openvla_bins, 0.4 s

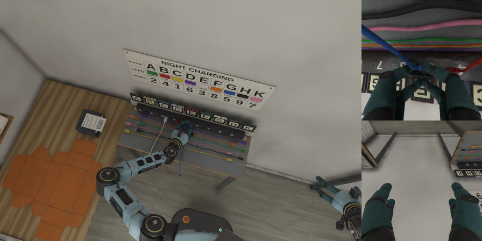R 556 244 970, 16 -24 96, -96 -26 9, 112, tips 19 -66 131, 19 66 131, -19 66 131, -19 -66 131. L 35 21 1393, 41 -63 66, -90 -39 19, 9, tips 19 7 128, 19 -18 132, -19 -4 130, -19 6 130. Base. Camera 2227, 0 -33 -94

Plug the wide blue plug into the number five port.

128 128 128 128 128 128 255 128 128 128 128 128 128 128 128 128 128 128 128 129 123 130 128 128 128 0 128 128 128 127 128 128 128 128 128 128 128 128 128 128 128
